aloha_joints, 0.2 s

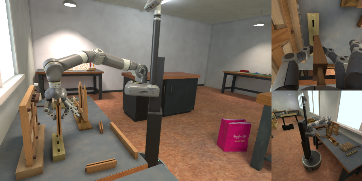R joints -29 71 60 57 -84 95 -162, 480 575 198, -3 -2 -100, -86 -50 3, 17, tips 0 -21 175, 30 106 171, 0 19 177, -30 106 172. Torso joints 872. Base. Camera -32 1397 567, 8 -97 -22, -99 -9 5
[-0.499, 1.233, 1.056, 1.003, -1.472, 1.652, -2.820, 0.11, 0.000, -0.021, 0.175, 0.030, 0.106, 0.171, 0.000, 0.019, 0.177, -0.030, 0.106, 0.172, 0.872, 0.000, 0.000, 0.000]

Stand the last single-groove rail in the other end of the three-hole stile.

[-0.387, 1.184, 1.078, 1.159, -1.440, 1.590, -2.634, 0.01, 0.000, -0.001, 0.167, 0.030, 0.099, 0.175, 0.000, -0.011, 0.163, -0.030, 0.108, 0.170, 0.872, 0.000, 0.000, 0.000]
